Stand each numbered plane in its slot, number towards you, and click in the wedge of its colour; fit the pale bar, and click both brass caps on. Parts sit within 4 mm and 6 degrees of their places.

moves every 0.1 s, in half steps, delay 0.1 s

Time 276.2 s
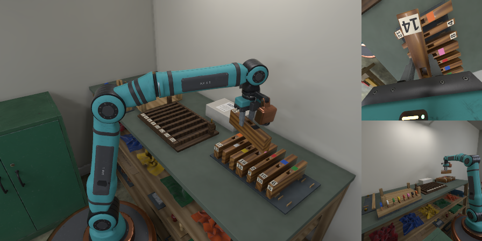C531 R569630471500600504589498545034

R393496593500422500500
R395496594500422500500
R395496594501422498500
R395496594499420497500
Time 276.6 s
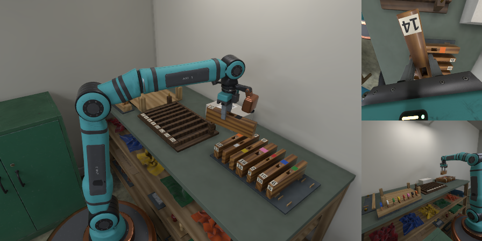C531 R551631487499600503557498582034

R393500593499422497500
R395504594498422499500
R395508592500422500500
R397516593500422500500
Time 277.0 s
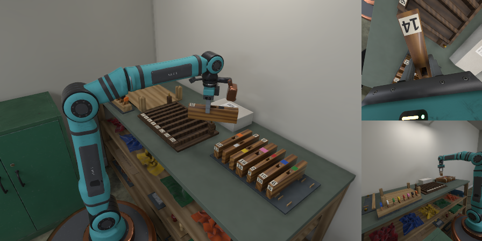C531 R532632504499600501512499599034

R401526590501424498500
R404540587501428498500
R417560578500436500500
R431576564500448500500
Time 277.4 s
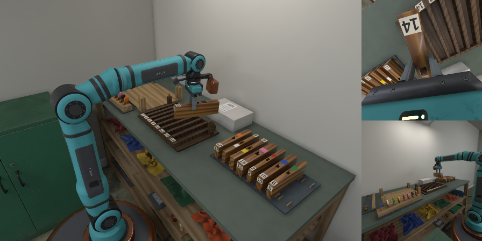C531 R515637520499600500465500594034

R458574543500466500500
R478558521
R492532508502494501500
hold
